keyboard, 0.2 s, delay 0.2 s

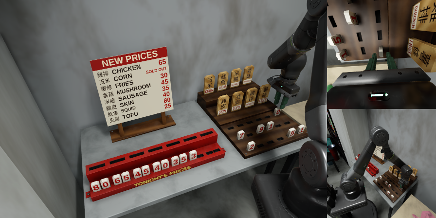R 523 634 823, 0 100 0, -33 1 94, 28. Base. Camera 685, -3 61 79, 100 5 0

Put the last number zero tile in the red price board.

> f16
